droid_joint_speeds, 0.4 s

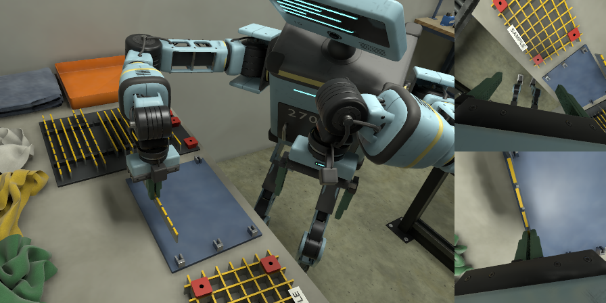R joints 127 49 -98 94 94 -87 -10, 549 -293 102, 0 -1 -100, -82 57 -1, 3. L joints 132 16 -79 79 99 -106 65, 540 59 256, 0 0 -100, 0 -100 0, 110. Torso joints 367. Base. Camera 1065 76 730, -74 -28 -61, -42 90 10

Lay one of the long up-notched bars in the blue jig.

[-0.03, -0.09, 0.01, -0.07, -0.01, 0.01, 0.03, 1.00, 0.00, 0.00, 0.00, 0.00, 0.00, 0.00, 0.00, 0.00, 0.000, 0.000, 0.000, 0.000]
